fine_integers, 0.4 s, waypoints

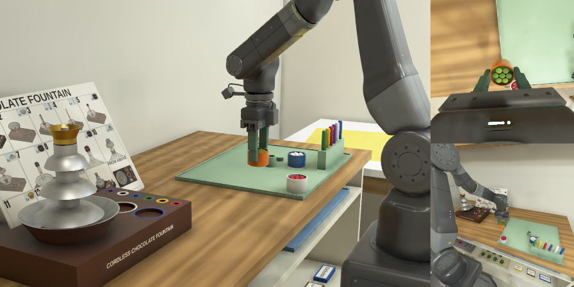R 461 -154 943, -1 -1 -100, 1 -100 1, 51. Base. Camera -85 1093 1296, 46 -86 -23, -88 -47 0
46092,-15429,94270,31338,94,-104,5077,0,0,0

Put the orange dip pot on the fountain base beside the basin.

53193,-2149,95168,31400,104,-56,4664,2,6,2
